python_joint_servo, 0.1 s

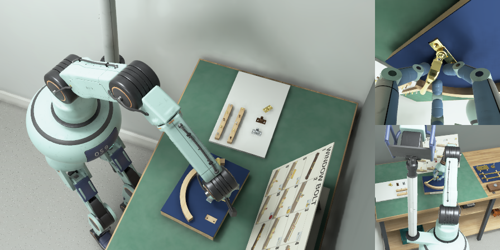R joints -5 42 83 22 66 133, 495 130 54, -28 33 -90, -77 -63 1, 24, tips 0 -22 145, 16 9 144, -17 9 144. Torso joints 282. Base. Camera 983 -470 1550, -40 39 -83, 72 70 -2
arm.servo_j([-0.079, 0.731, 1.442, 0.388, 1.145, 2.320])
arm.gripper.move(0.024)
arm.move_thumb(0.000, -0.022, 0.145)
arm.move_index(0.016, 0.009, 0.144)
arm.move_middle(-0.017, 0.009, 0.144)
torso.move(0.282)
base.move(0.000, 0.000, 0.000)

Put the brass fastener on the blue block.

arm.servo_j([-0.078, 0.729, 1.443, 0.389, 1.144, 2.323])
arm.gripper.move(0.030)
arm.move_thumb(0.000, -0.025, 0.146)
arm.move_index(0.021, 0.012, 0.146)
arm.move_middle(-0.021, 0.012, 0.146)
